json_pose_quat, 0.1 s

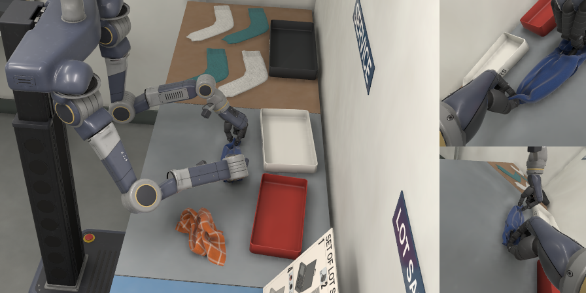R 494 -8 814, 0 19 -98, 1 98 19, 0, tips 16 42 122, 17 55 124, 7 44 66, -10 42 59, -21 41 53. L 502 184 817, 2 0 -100, -98 17 -2, 0, tips 14 -36 125, 17 -51 125, 6 -45 63, -10 -43 56, -22 -42 51. Base. Camera 509 -1517 2175, -3 78 -63, 100 7 4
{"right": {"position": [0.494, -0.008, 0.814], "rotation": [0.000, -0.003, -0.995, -0.096], "gripper": 0.000, "thumb": [0.016, 0.042, 0.122], "index": [0.017, 0.055, 0.124], "middle": [0.007, 0.044, 0.066], "ring": [-0.010, 0.042, 0.059], "little": [-0.021, 0.041, 0.053]}, "left": {"position": [0.502, 0.184, 0.817], "rotation": [0.008, -0.643, 0.765, -0.005], "gripper": 0.000, "thumb": [0.014, -0.036, 0.125], "index": [0.017, -0.051, 0.125], "middle": [0.006, -0.045, 0.063], "ring": [-0.010, -0.043, 0.056], "little": [-0.022, -0.042, 0.051]}, "base": [0.000, 0.000, 0.000]}

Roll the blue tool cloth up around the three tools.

{"right": {"position": [0.493, -0.005, 0.810], "rotation": [0.001, -0.001, -0.997, -0.074], "gripper": 0.003, "thumb": [0.015, 0.032, 0.124], "index": [0.015, 0.061, 0.125], "middle": [0.007, 0.043, 0.070], "ring": [-0.010, 0.039, 0.063], "little": [-0.021, 0.039, 0.059]}, "left": {"position": [0.503, 0.184, 0.816], "thumb": [0.017, -0.056, 0.118], "index": [0.021, -0.031, 0.116], "middle": [0.006, -0.045, 0.062], "little": [-0.021, -0.042, 0.051]}}
